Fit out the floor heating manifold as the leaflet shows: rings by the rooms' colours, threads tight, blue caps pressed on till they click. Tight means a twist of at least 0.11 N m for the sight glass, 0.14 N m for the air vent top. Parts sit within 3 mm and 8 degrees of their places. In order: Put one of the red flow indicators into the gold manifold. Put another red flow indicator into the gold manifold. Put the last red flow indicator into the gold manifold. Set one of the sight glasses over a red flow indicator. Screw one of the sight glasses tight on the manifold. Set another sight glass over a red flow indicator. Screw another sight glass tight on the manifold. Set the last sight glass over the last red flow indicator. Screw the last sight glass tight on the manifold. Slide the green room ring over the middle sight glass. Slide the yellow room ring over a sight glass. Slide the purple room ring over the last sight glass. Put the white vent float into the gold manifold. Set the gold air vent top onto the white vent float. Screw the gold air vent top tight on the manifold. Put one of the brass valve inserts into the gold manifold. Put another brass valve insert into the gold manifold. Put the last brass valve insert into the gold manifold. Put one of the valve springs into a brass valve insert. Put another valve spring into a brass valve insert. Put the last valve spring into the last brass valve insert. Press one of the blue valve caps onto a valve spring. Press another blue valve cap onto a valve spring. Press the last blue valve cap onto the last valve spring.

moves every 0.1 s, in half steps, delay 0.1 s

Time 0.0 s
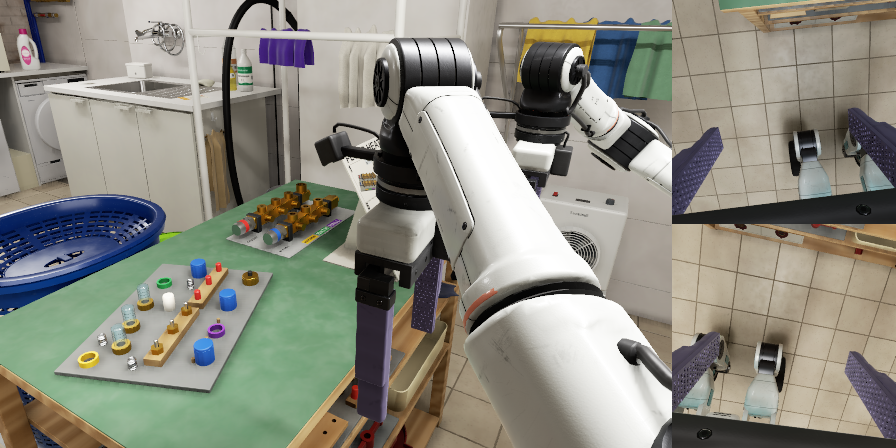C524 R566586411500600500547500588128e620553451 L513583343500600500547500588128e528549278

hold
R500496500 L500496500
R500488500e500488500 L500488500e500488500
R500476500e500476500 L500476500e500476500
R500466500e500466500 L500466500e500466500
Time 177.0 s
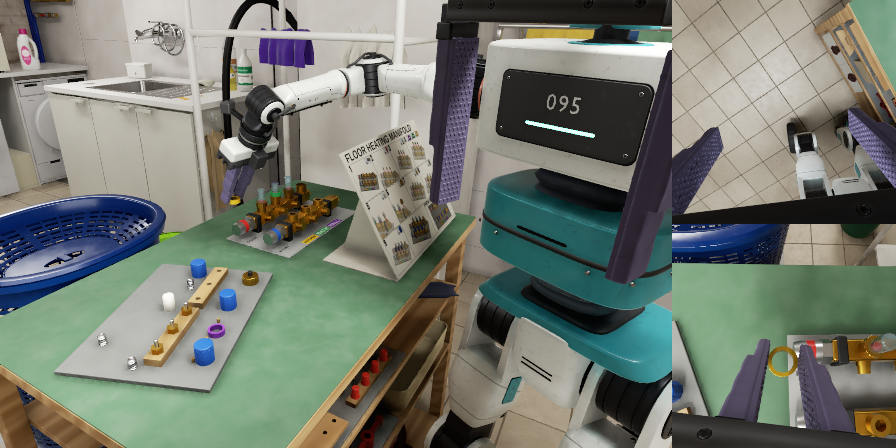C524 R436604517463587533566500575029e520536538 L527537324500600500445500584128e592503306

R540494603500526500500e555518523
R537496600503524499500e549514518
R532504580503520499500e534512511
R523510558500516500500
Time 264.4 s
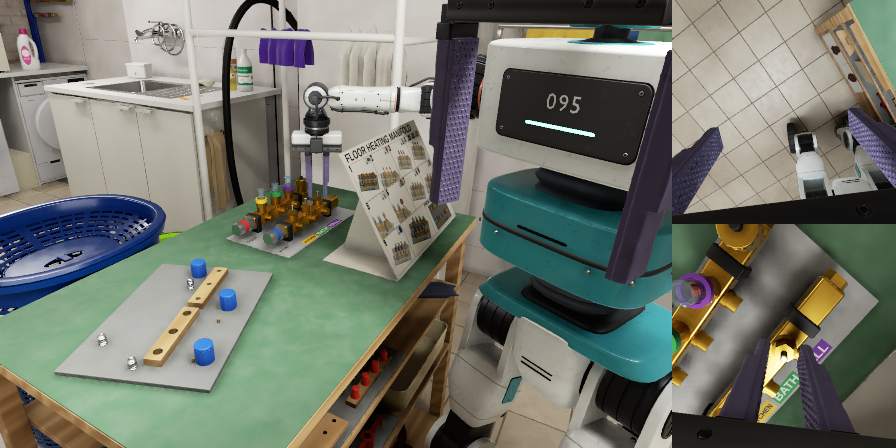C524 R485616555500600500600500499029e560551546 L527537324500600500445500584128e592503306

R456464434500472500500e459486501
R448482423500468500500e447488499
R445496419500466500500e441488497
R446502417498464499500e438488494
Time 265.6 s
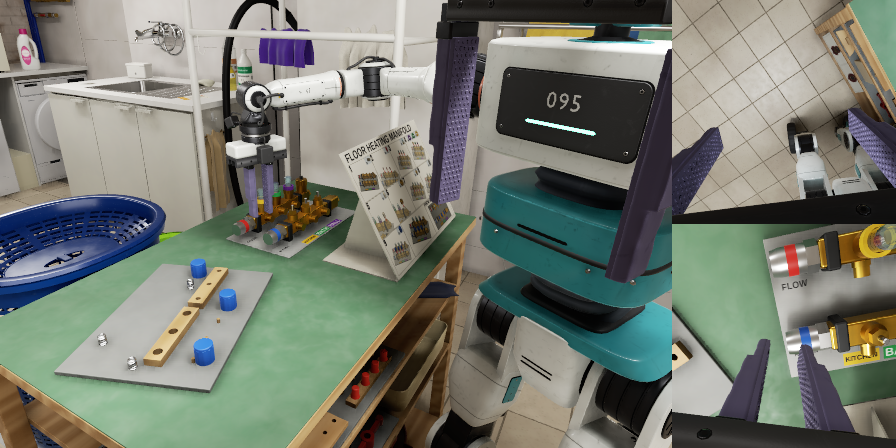C524 R452612506501600500575499566029e519537538 L527537324500600500445500584128e592503306

R444512417499464502500
R446514417498466499500
R446516417498466499500
R446518417499464502500
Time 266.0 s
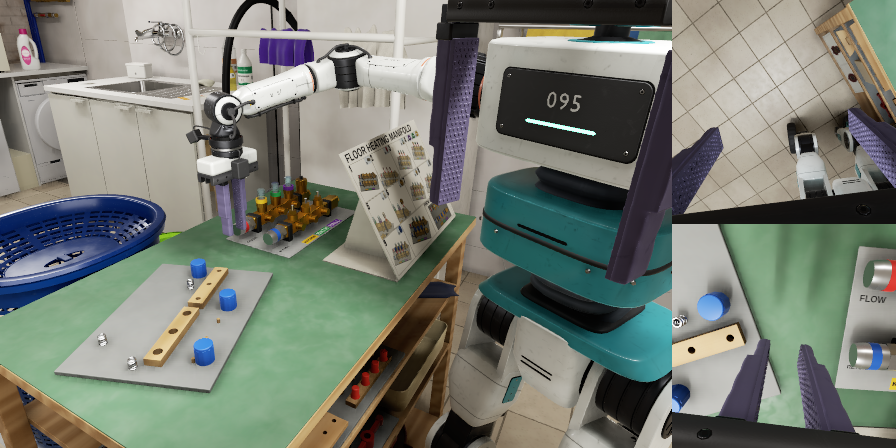C524 R440615488501600500554499584029e502530525 L527537324500600500445500584128e592503306

R446518417499464502500
R446520417499466502500
R452522428499470502500
R466524449499478502500
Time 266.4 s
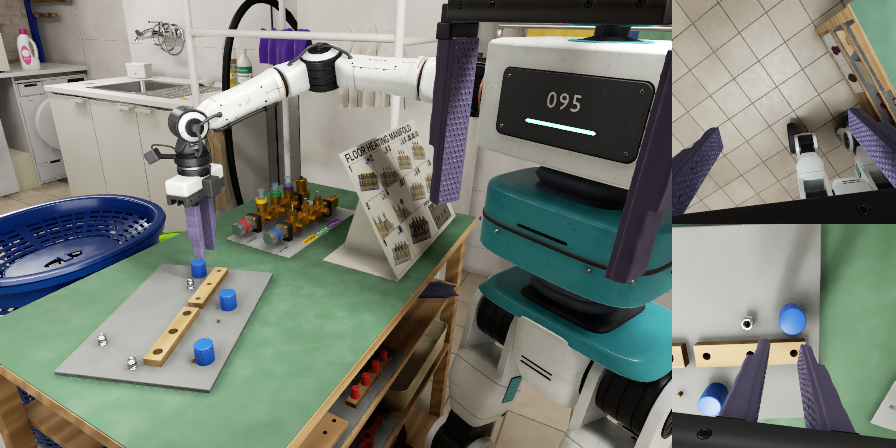C524 R428619469501600500530499595029e489529506 L527537324500600500445500584128e592503306

R479518471499488502500
R492508488
hold
R500500500499500502500
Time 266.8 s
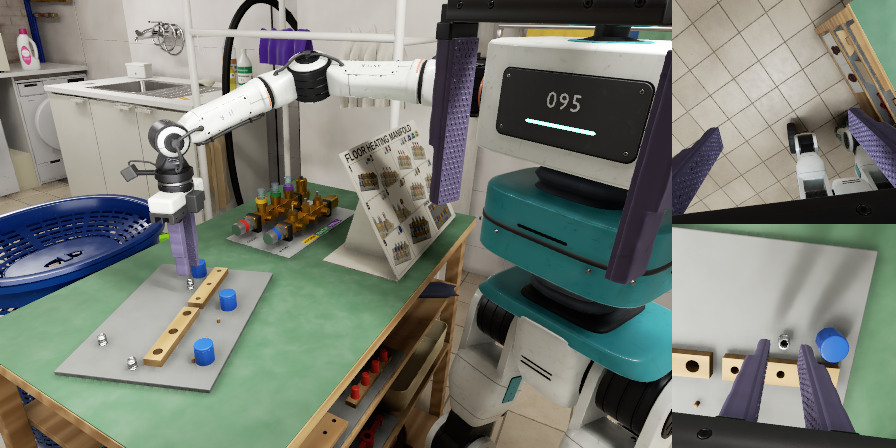C524 R422623461501600500519500598029e484532496 L527537324500600500445500584128e592503306

hold
hold
R499522502500500500494
R499542504
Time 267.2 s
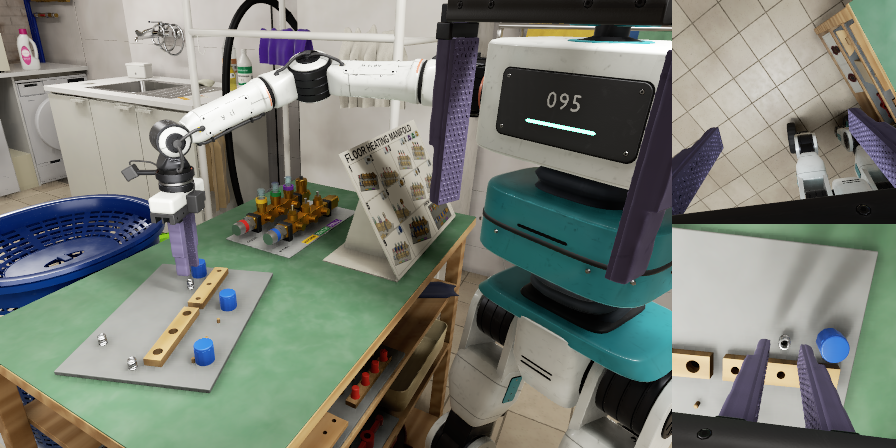C524 R422623461500600500519500598029e485532497 L527537324500600500445500584128e592503306

R499546502
R500536500500500500504
R501520503
R500506500
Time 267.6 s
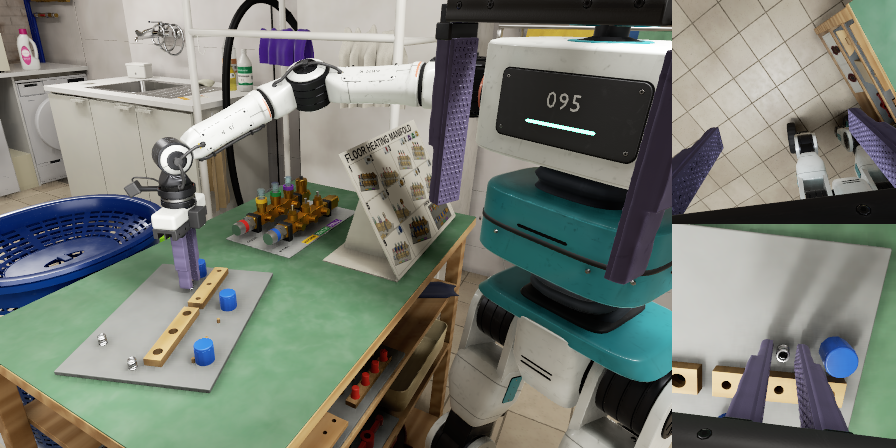C524 R422632462501600500519500598023e484536494 L527537324500600500445500584128e592503306

hold
hold
R500500500
hold
hold
R500500500500500500486
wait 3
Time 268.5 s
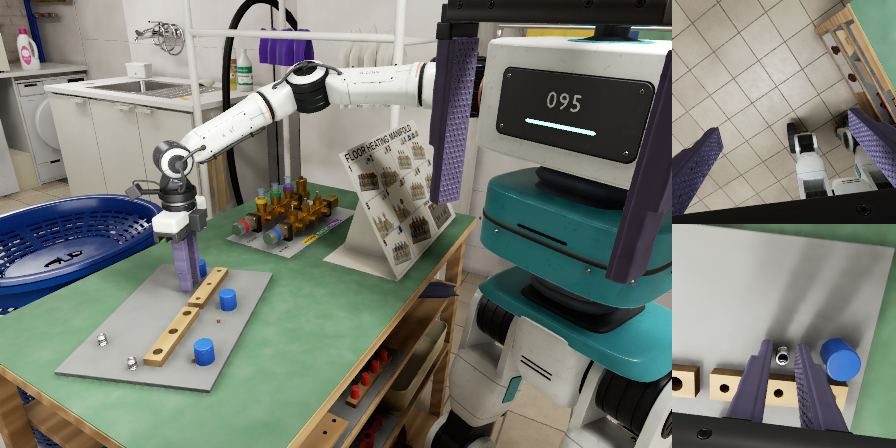C524 R422633462500600500519500598023e484537494 L527537324500600500445500584128e592503306

hold
hold
R500488500500500500496
R500464500e501476509
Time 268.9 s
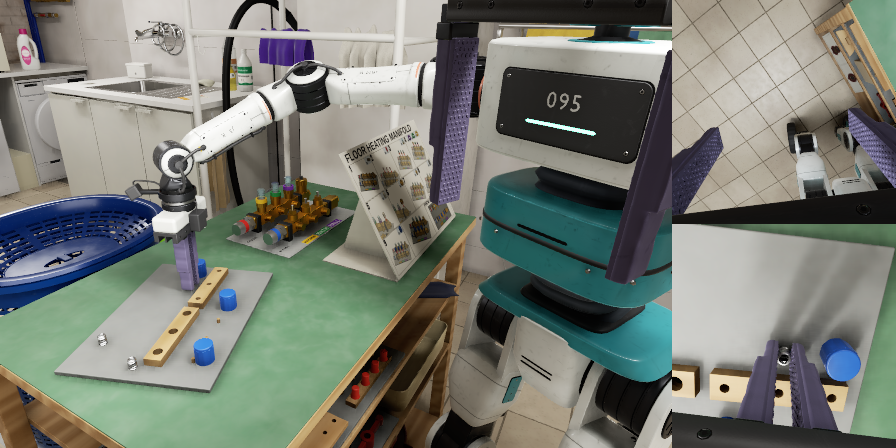C524 R422632462500600500519500598013e484537494 L527537324500600500445500584128e592503306

R508446514500502500500
R524440537500506500500
R542448559500510500500
R554462576501512498500
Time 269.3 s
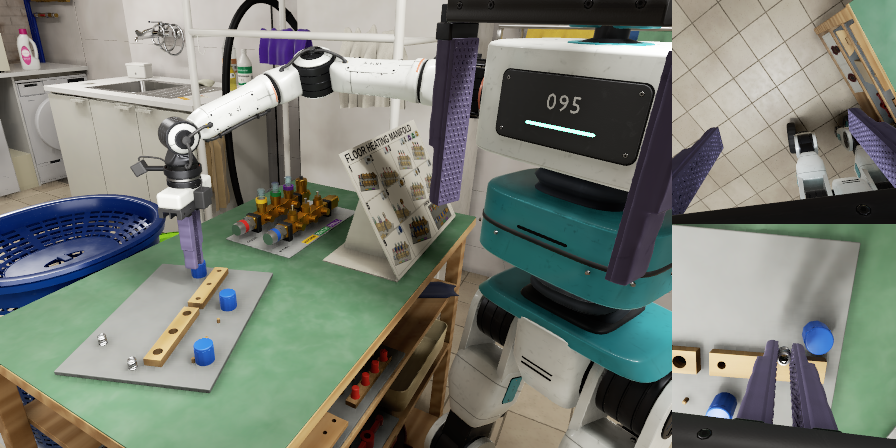C524 R426621467499600500522500598013e487531501 L527537324500600500445500584128e592503306

R558474584499514497500
R560480585499514497500
R560482585501514498500
R559482587501514498500
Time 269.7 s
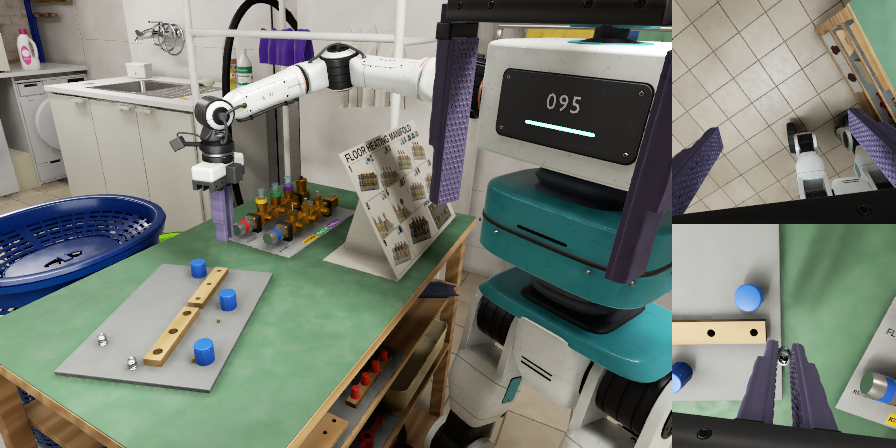C524 R439615485499600499532501595013e500530522 L527537324500600500445500584128e592503306

R561482587501514498500
R561484587501514498500
R559486587501514498500e579540545
R559488587501514498500e581538539
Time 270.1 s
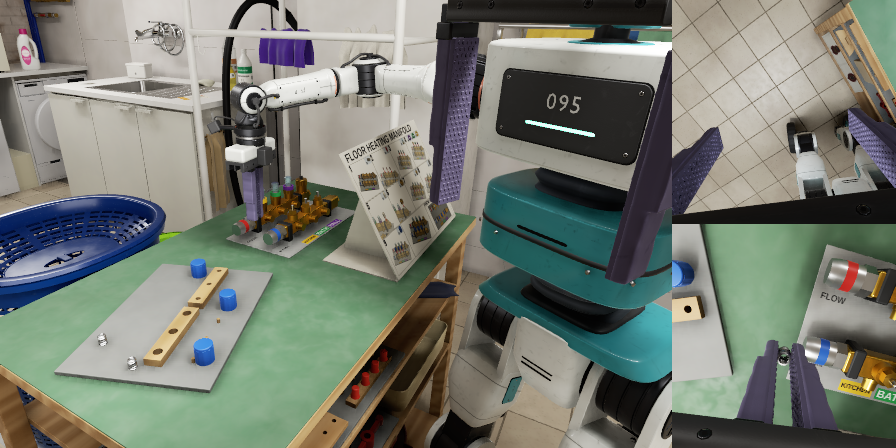C524 R453611505499600499542501591013e518536537 L527537324500600500445500584128e592503306

R560492585501514498500e578532532
R561494587503516497500e576530525
R551498575503514499500e565526516
R538508557501508498500e548516510
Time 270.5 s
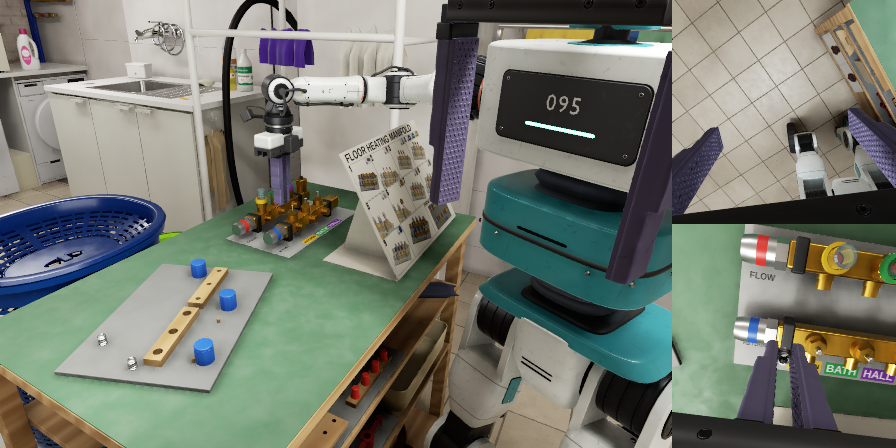C524 R466609523500600500553500585013e536545544 L527537324500600500445500584128e592503306

R523510534501506498500
R510506514
hold
hold
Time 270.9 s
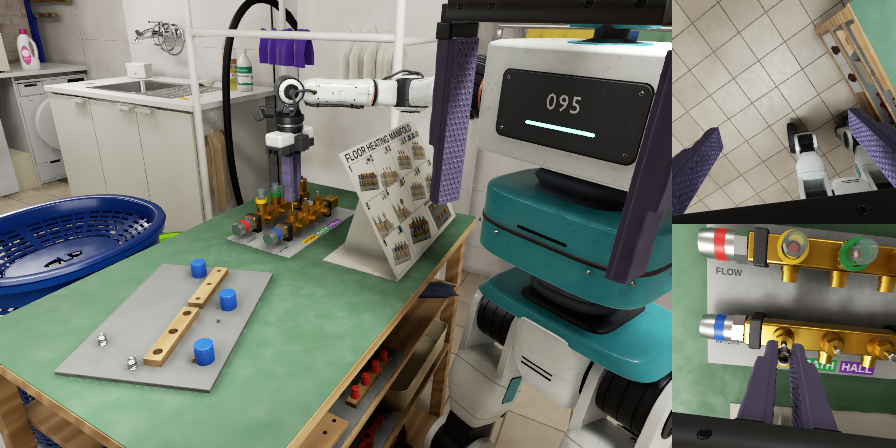C524 R470611530500600500555500583013e543547546 L527537324500600500445500584128e592503306

R497508501
R497518501
R499520502
R499518502
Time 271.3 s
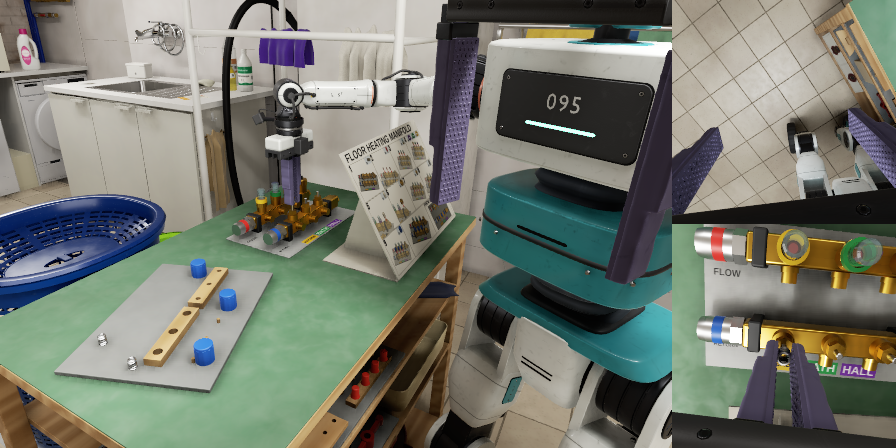C524 R470613530501600500555500583013e543547546 L527537324500600500445500584128e592503306

R500518500
R500516500
R500510500
hold
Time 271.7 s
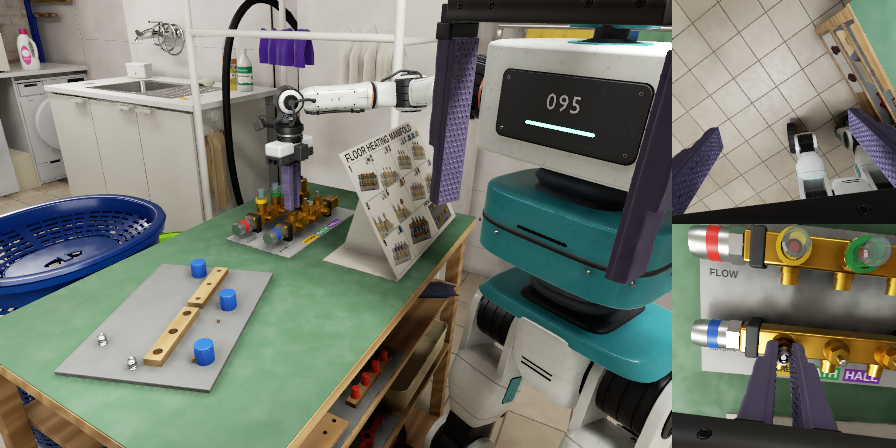C524 R470617530501600500555500583013e543547546 L527537324500600500445500584128e592503306

hold
hold
R500502500500500500514
R500502500500500500510
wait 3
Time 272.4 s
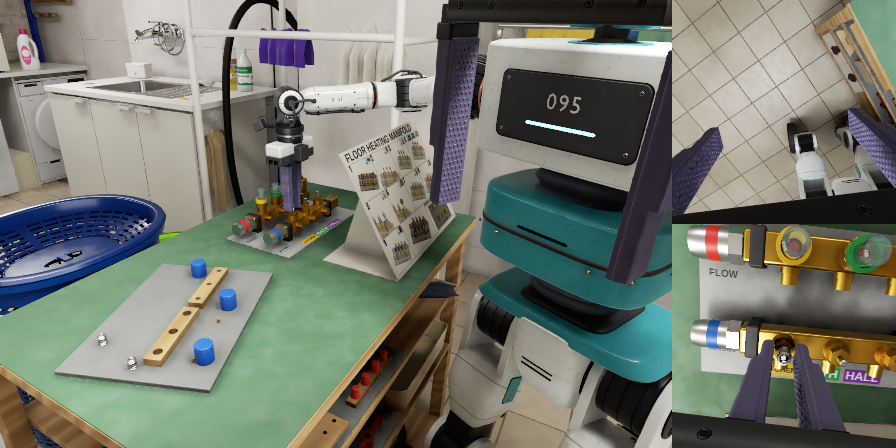C524 R470617530500600500555500583027e543547546 L527537324500600500445500584128e592503306

hold
R499488497
R497468492500498500500e498502499
R486462469501494503500e484500496
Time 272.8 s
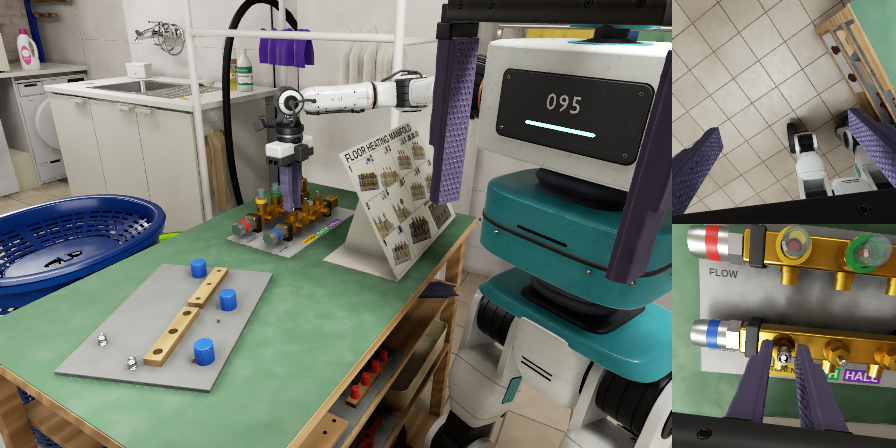C524 R470616530500600500556500583023e543547546 L527537324500600500445500584128e592503306

R470476433502488505500e462490492
R460492408504484506500e445482488
R458498401504482506500e436480482
R459500399502482507500
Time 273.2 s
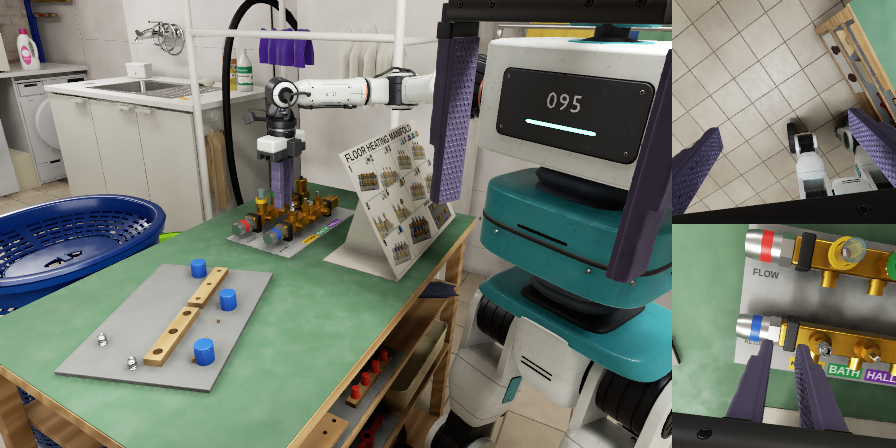C524 R464611517497600502549500587023e536545544 L527537324500600500445500584128e592503306

R459502399502482507500
R459506399502482507500
R458506401501482509500
R458506401501482509500
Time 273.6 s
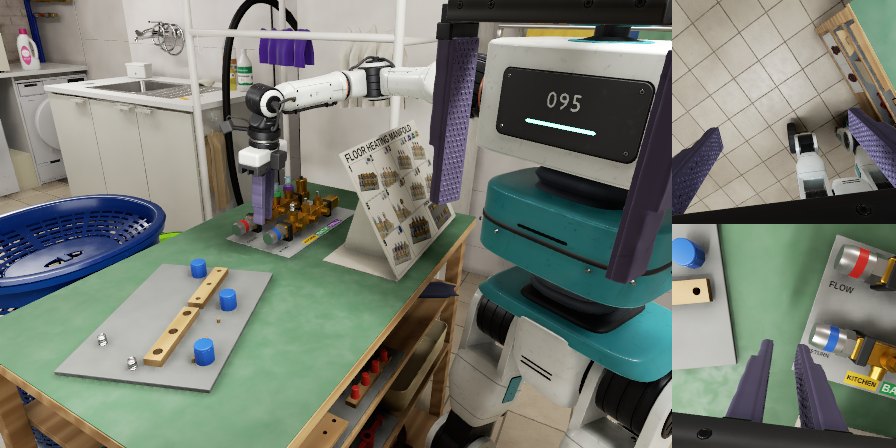C524 R455611495492600504536499593023e519537538 L527537324500600500445500584128e592503306

R457504400501482509500
R458506401500482506500
R459506399499484508500
R457506398501484509500
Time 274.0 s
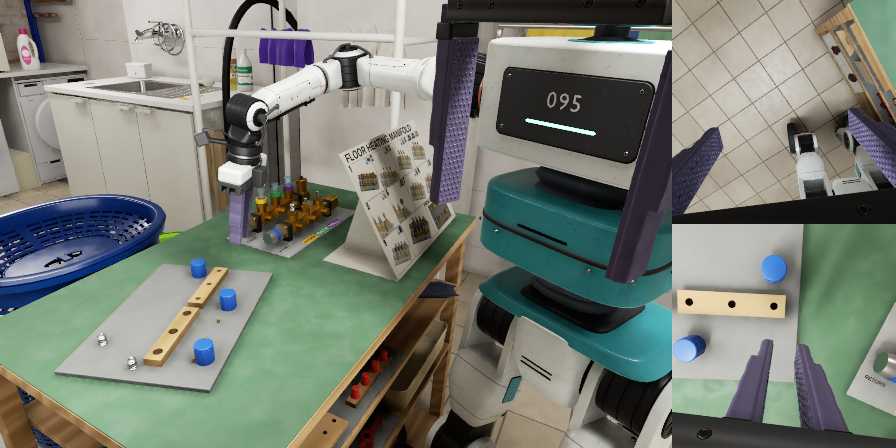C524 R445613473486599504523499597023e503530525 L527537324500600500445500584128e592503306

R457506400501482509500e443478419
R458508401499482508500e453480420
R457506400498482510500
R457508400498482510500
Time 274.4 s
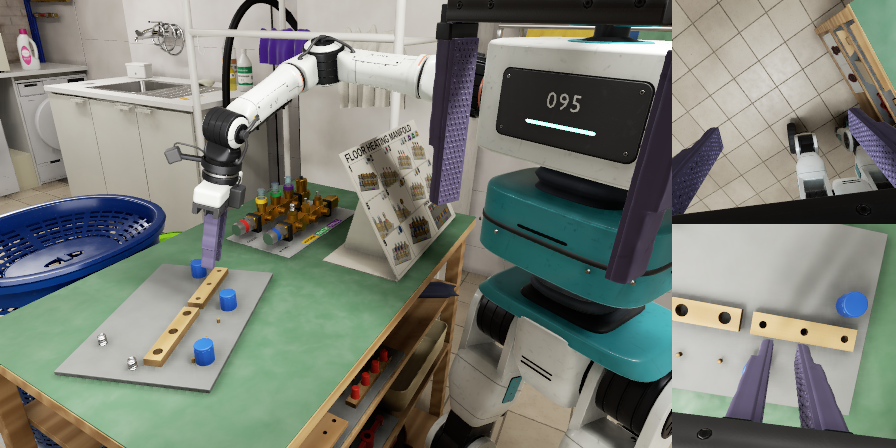C524 R436614450479598503510499599023e490525507 L527537324500600500445500584128e592503306

R459510399499482508500
R459510399499482508500
R457510398499482508500
R458512401498482510500
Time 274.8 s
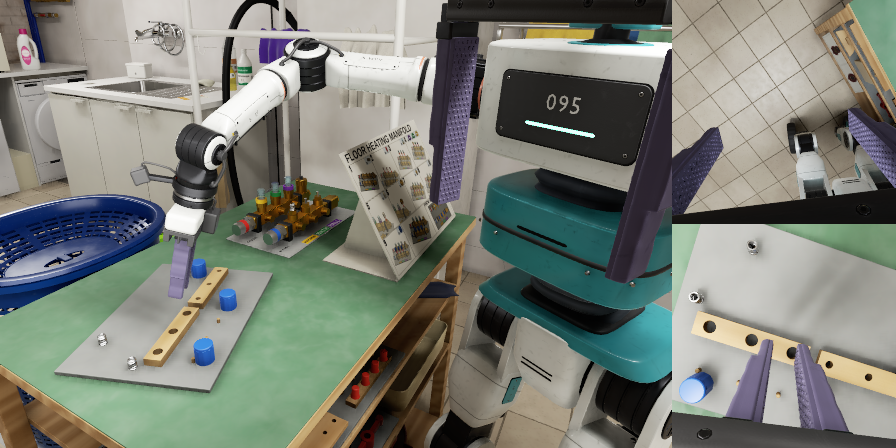C524 R426616428473596499496500600023e482526488 L527537324500600500445500584128e592503306

R458516401498482510500
R464518414499484508500
R474520434498488506500
R483516461498494506500
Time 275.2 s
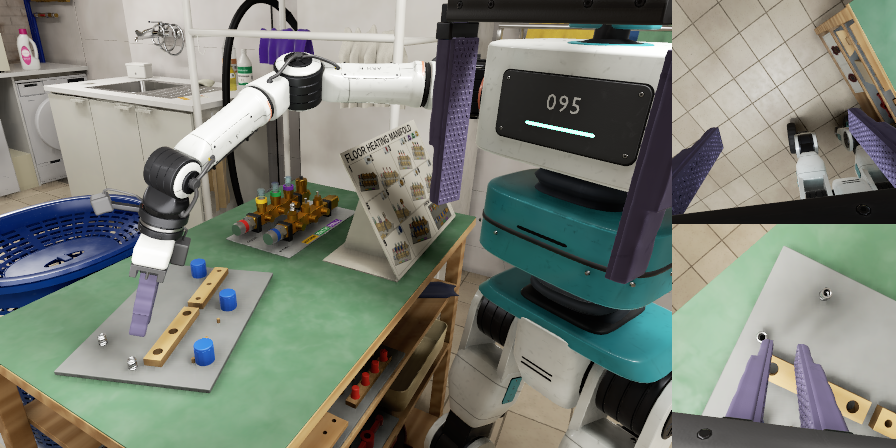C524 R417620406469595495483500599023e480532467 L527537324500600500445500584128e592503306

R490506486499498504500
hold
hold
hold
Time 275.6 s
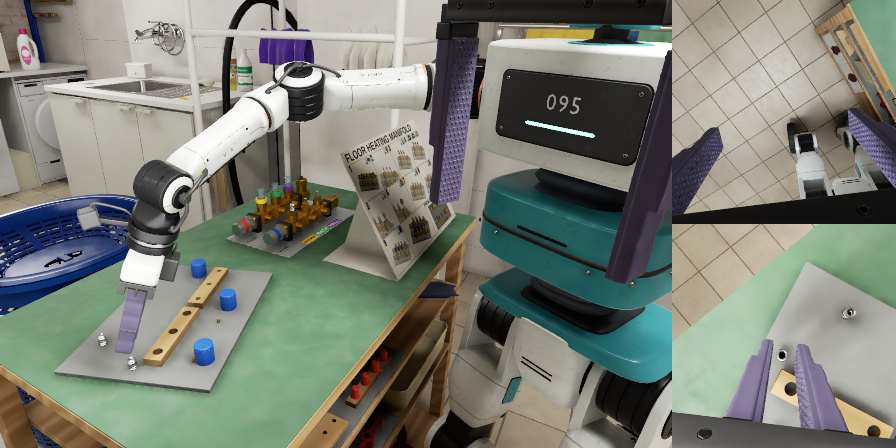C524 R415622401467594494481500598023e481534462 L527537324500600500445500584128e592503306

hold
hold
R497500501
hold
hold
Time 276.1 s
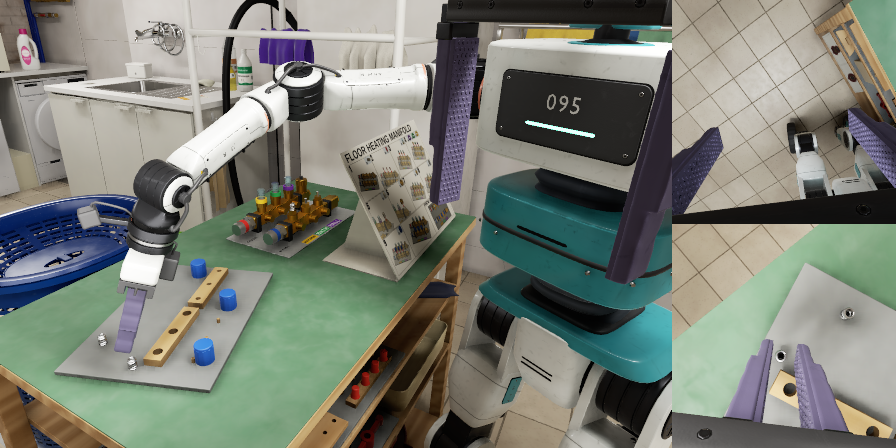C524 R415622401466594493481500598023e481534462 L527537324500600500445500584128e592503306

hold
R500522500
R500544500
R500548500
R500536500
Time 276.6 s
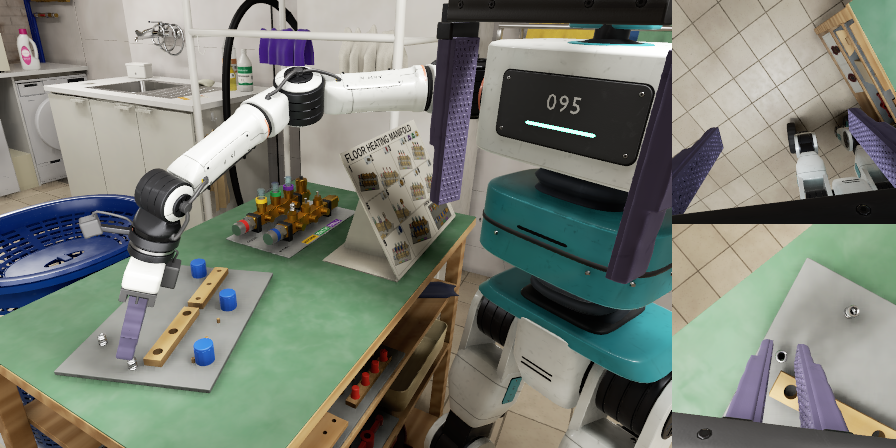C524 R415627401467594493481500598023e481537461 L527537324500600500445500584128e592503306

R500520500
hold
hold
hold
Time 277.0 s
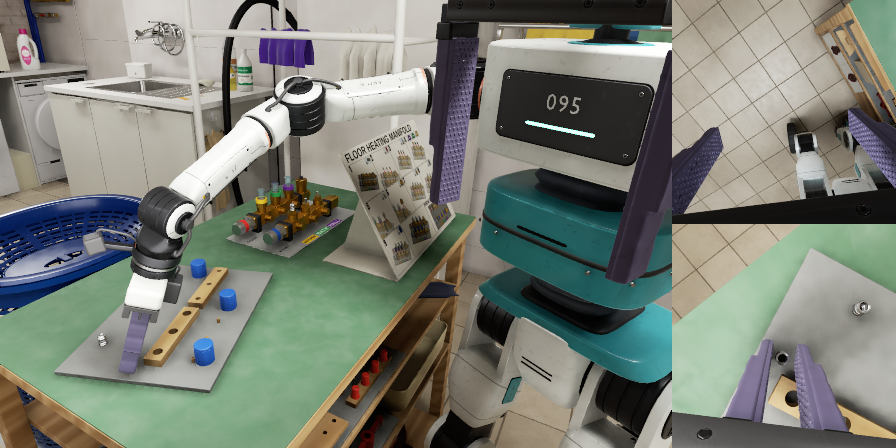C524 R415632401467594493481500598023e481540460 L527537324500600500445500584128e592503306

R500500500500500500486
hold
hold
hold
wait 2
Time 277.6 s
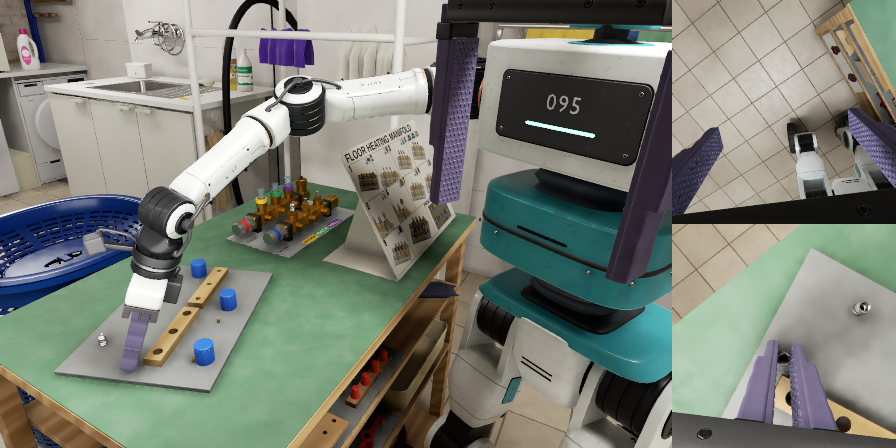C524 R415632401467594493481500598013e481540460 L527537324500600500445500584128e592503306

R500486500
R500464500500500500495
R505444515500504500504e495458526
R516436538500514500500e495446547
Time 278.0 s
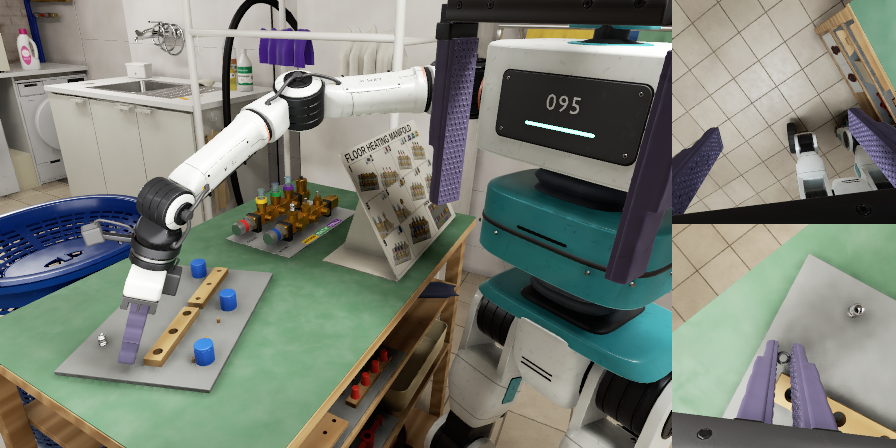C524 R415626401466594493481500598013e481538461 L527537324500600500445500584128e592503306

R526444566501524498500e498448568
R534464586501530498500
R538478598501534498500
R541482601501538498500
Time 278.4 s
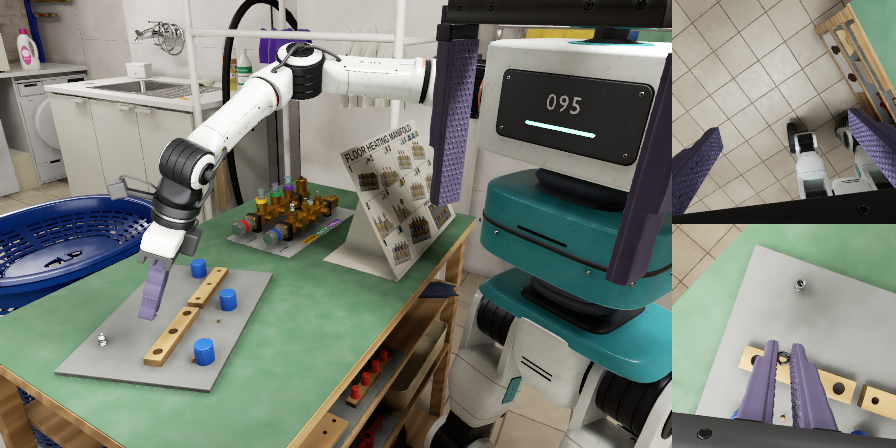C524 R421616417465594500500500600013e480527475 L527537324500600500445500584128e592503306

R543486602501538498500
R540488603501538498500
R540490603501538498500
R543492602503538499500
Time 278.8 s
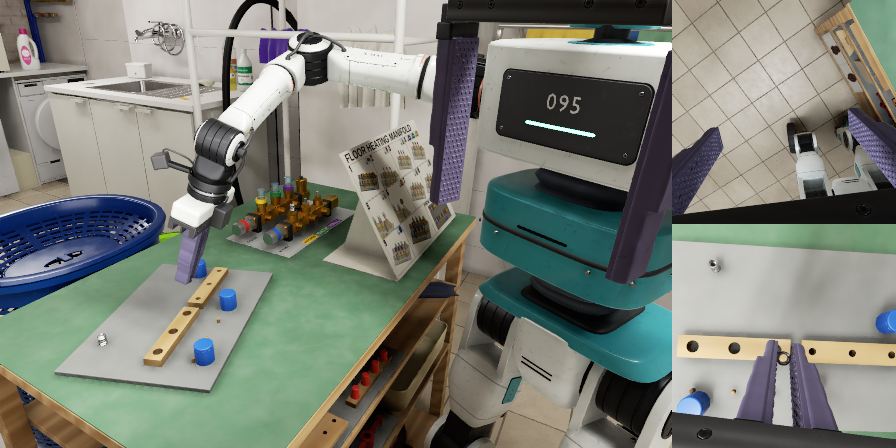C524 R430612439467594509528501596013e484524494 L527537324500600500445500584128e592503306

R543492602503536499500
R541492601501536498500
R541494601501538498500
R543494602503538499500
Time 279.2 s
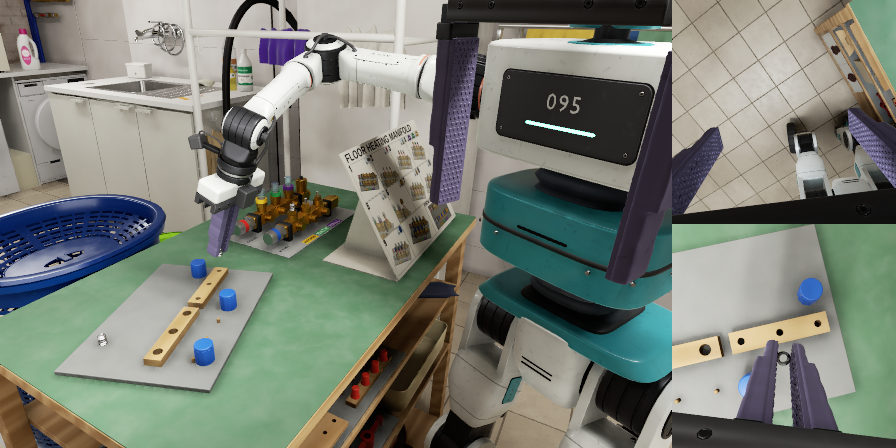C524 R440610461471594517553501585013e492525511 L527537324500600500445500584128e592503306

R543494602503538499500
R542494599501538498500
R542494599501536498500
R543496600503536499500
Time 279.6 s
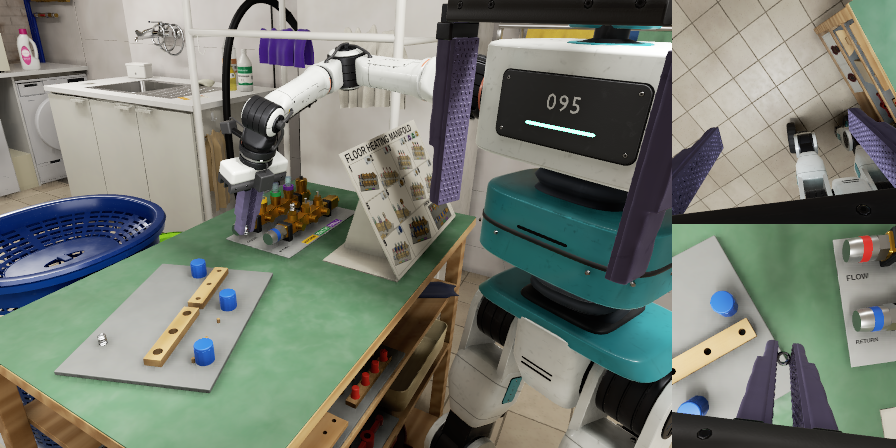C524 R450609483478594525575500566013e504530526 L527537324500600500445500584128e592503306

R543496600502538501500
R542496597502538501500
R544496598503536499500
R544498598501536498500
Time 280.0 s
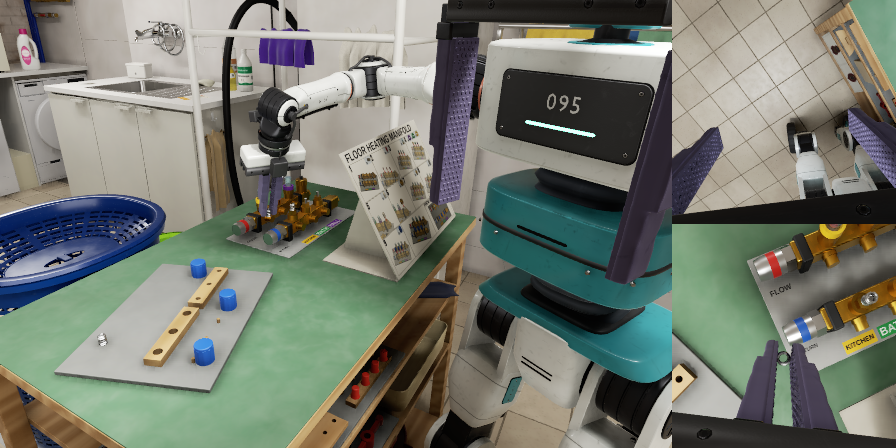C524 R459608505485594530591501542013e519538538 L527537324500600500445500584128e592503306

R542498597501536498500e567534526
R542500597503536499500
R543502595502536501500
R543502595502536501500e560502516
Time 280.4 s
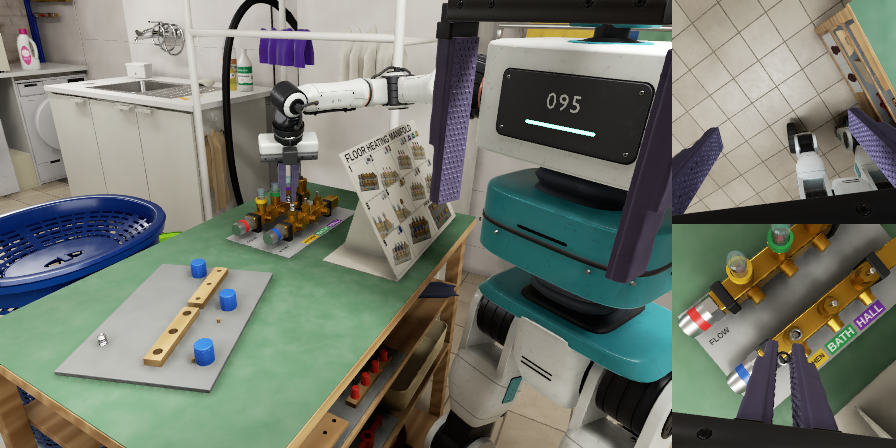C524 R469608527495594533599500516013e535545544 L527537324500600500445500584128e592503306

R539506583503532499500
R529512564503524499500
R517510541502514501500
R507504515500506500500
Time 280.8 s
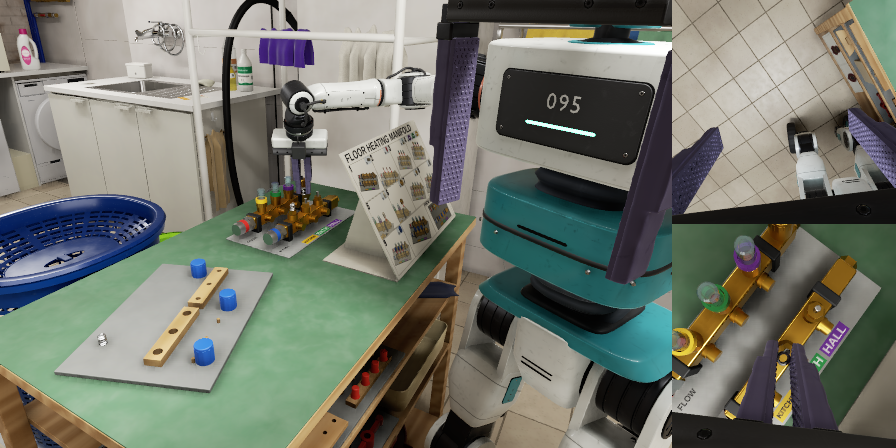C524 R477610543502594534600500494013e545545546 L527537324500600500445500584128e592503306

hold
hold
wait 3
R501500498
hold
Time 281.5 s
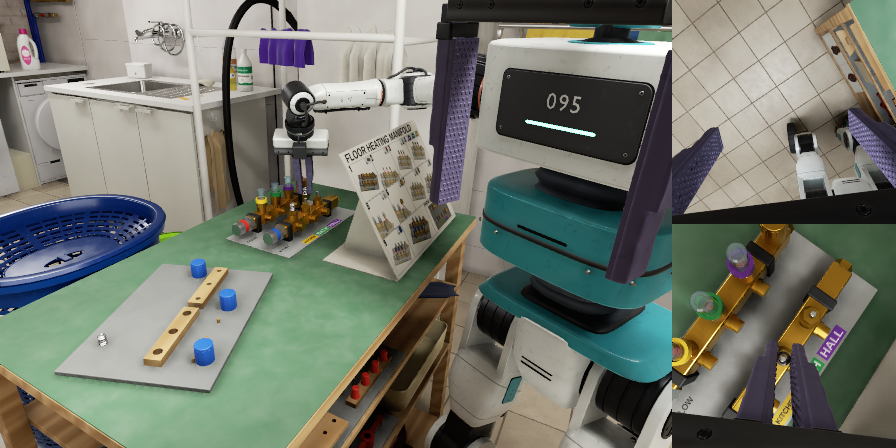C524 R478610544503594534600500493013e546545547 L527537324500600500445500584128e592503306

hold
hold
R501508503
R502516505
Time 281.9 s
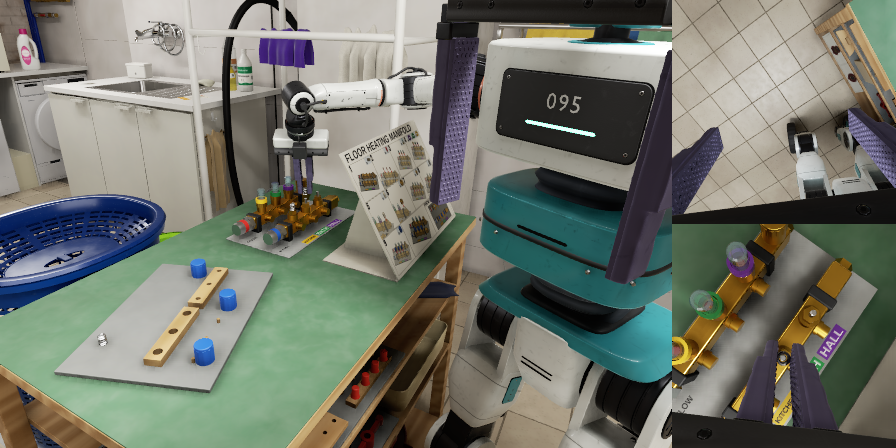C524 R478610544503594534600500493013e547545547 L527537324500600500445500584128e592503306

R502518505
R501518503
R500518500e503510499
R500524500e501512498
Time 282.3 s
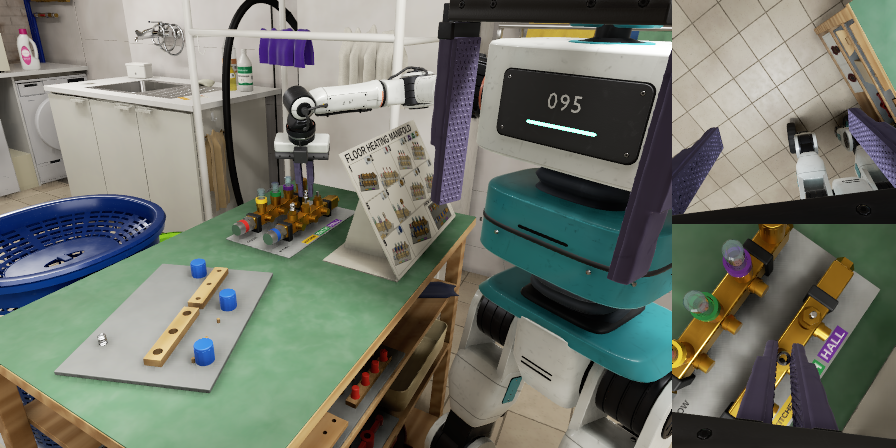C524 R478613545502594535600500493014e547545547 L528537324500600500445500584128e592503306

Re500502500
R501510498
hold
hold
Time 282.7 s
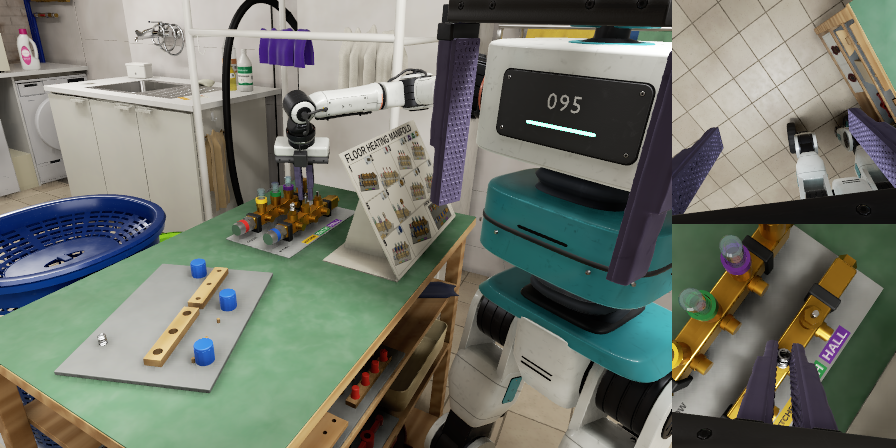C524 R478615545503594535600500493013e547546546 L527537324500600500445500584128e592503306

R501506498498500499514
R501506498498500499510
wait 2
R500506500
hold
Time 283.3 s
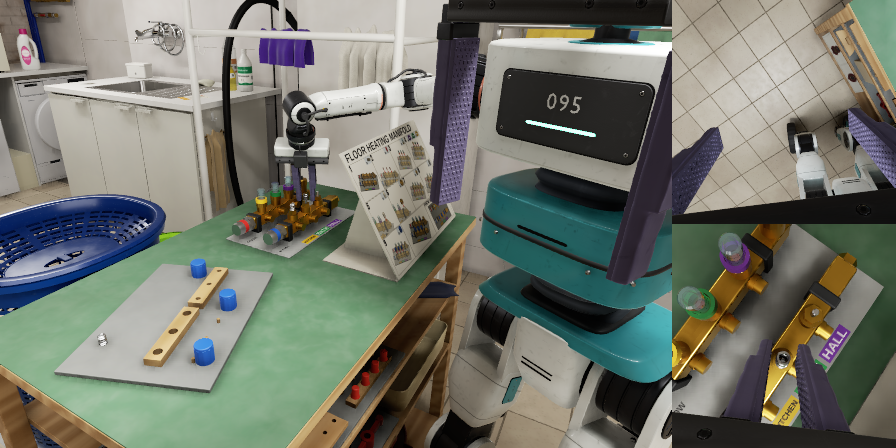C524 R478615544503594534600500493027e547546546 L527537324500600500445500584128e592503306

R500496500
R498478495500498500500
R490462486502494501500
R470468454502484501500e468496494
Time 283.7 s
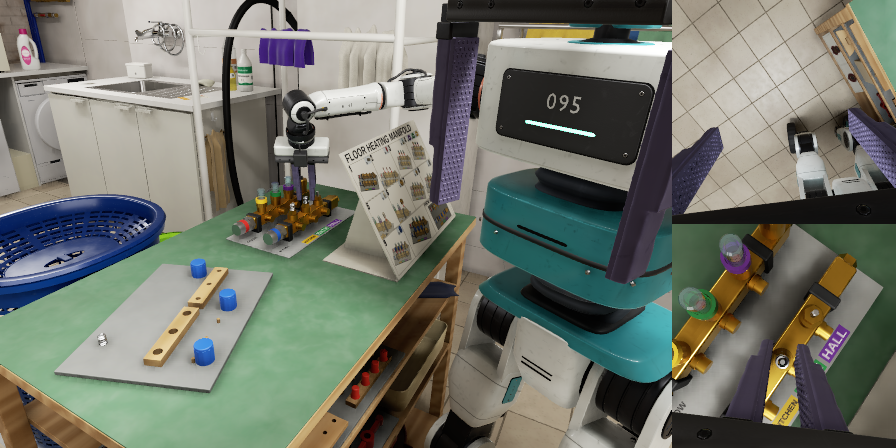C524 R478614544503594534600500493023e547546547 L527537324500600500445500584128e592503306

R452482424503474499500e438492487
R442492412504468500500
R440498409504468501500
R442500410502468501500
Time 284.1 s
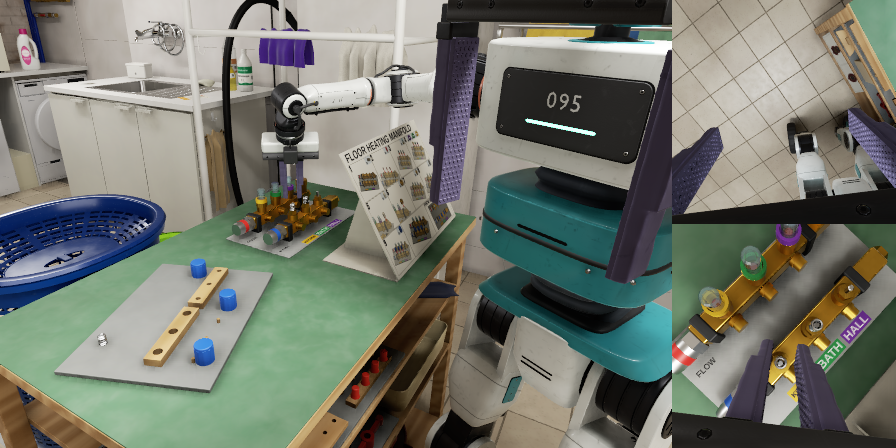C524 R468609530496593536599500511023e535543544 L527537324500600500445500584128e592503306

R441500407502466501500
R439502406502466501500
R441502407502468501500
R440502409503468503500
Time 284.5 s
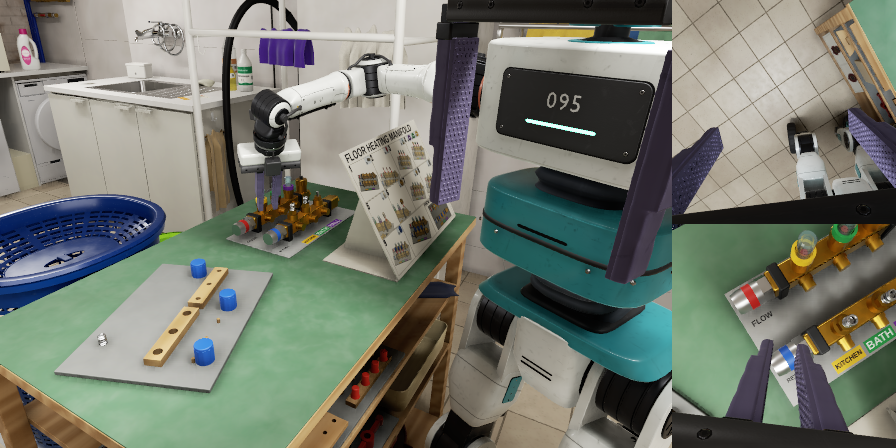C524 R455609510487592536593499536023e517536537 L527537324500600500445500584128e592503306

R440502409503466503500
R441504407501466503500
R442504405501466503500e444478438
R441504407501466503500e446478433
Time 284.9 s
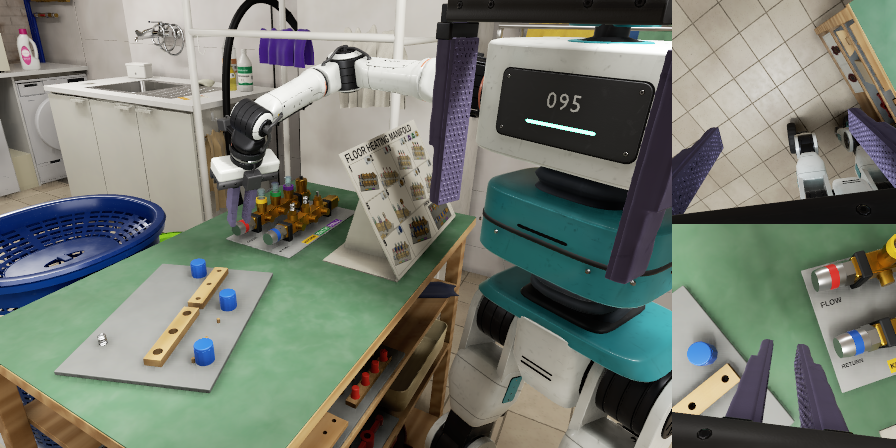C524 R442609489477591534581499558023e502531524 L527537324500600500445500584128e592503306

R439504406500468504500e453484433
R441506407500468504500e459490433
R442506405501466503500
R442506405501466503500
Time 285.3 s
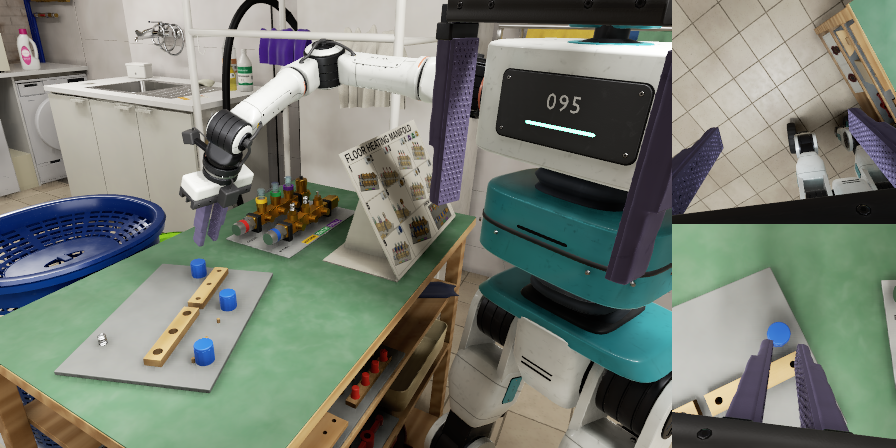C524 R428611469467590529564499576023e490527509 L527537324500600500445500584128e592503306

R442508405500466504500
R442510405500466504500
R442512405500468504500
R442512405500468506500
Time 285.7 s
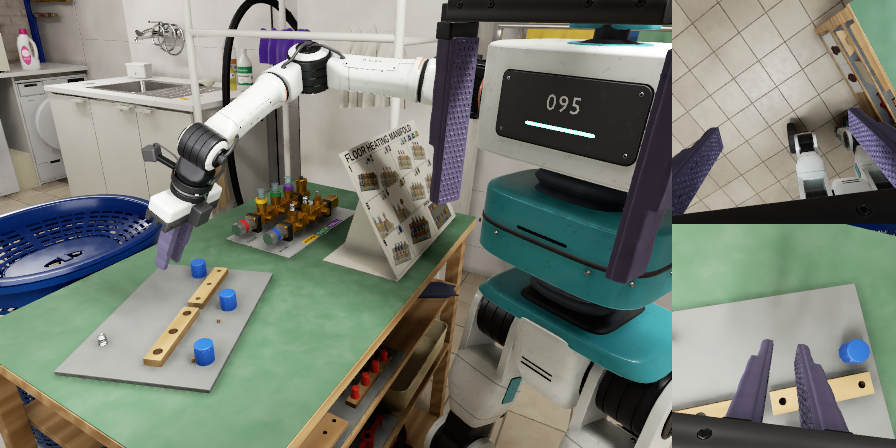C524 R415613448459589520543499590023e483528492 L527537324500600500445500584128e592503306

R444514406498466506500
R443518408499466504500
R447524414500470504500
R459528433500476504500
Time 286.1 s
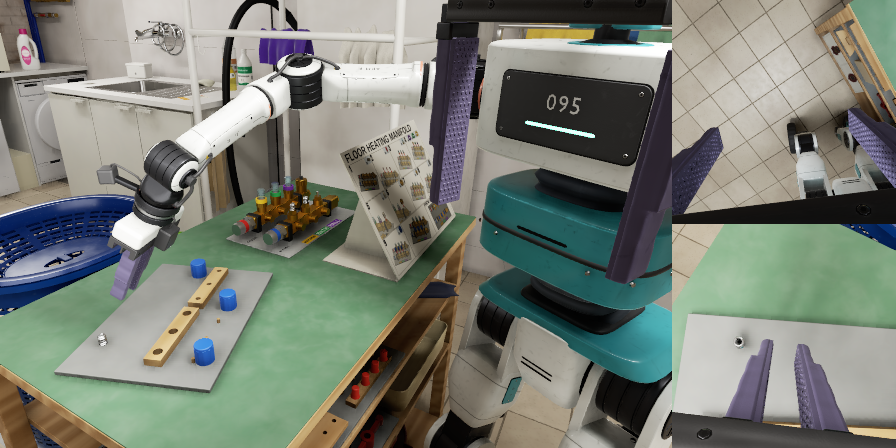C524 R402616427453588509519500598023e480533475 L527537324500600500445500584128e592503306

R473530458499484504500
R486520482
R495506496499498502500
hold
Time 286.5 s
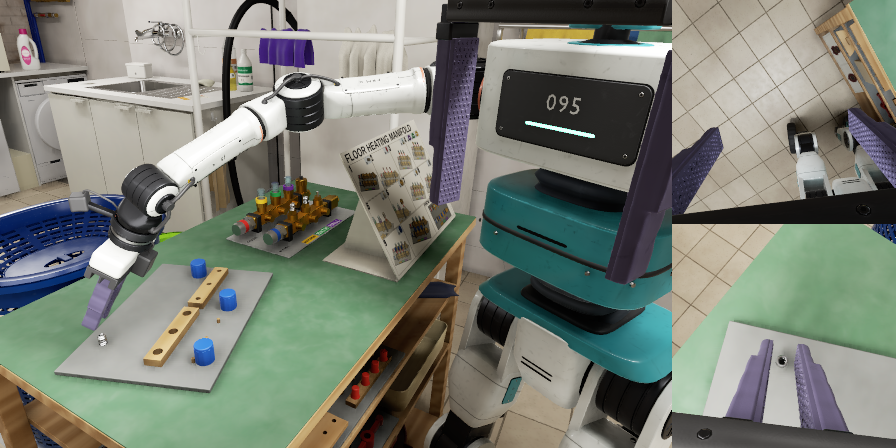C524 R396622416451587503507500600023e481539463 L527537324500600500445500584128e592503306

hold
hold
hold
R497500501
hold
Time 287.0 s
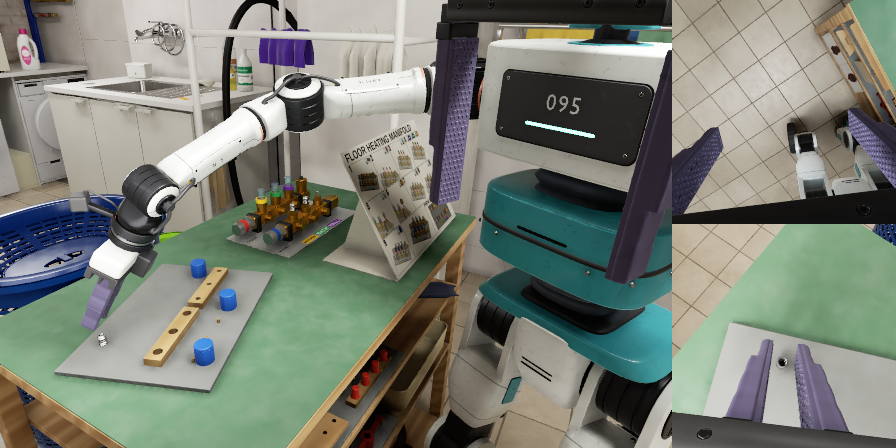C524 R396621416450587503506500600023e481539464 L527537324500600500445500584128e592503306

hold
hold
R501522503
R503544503
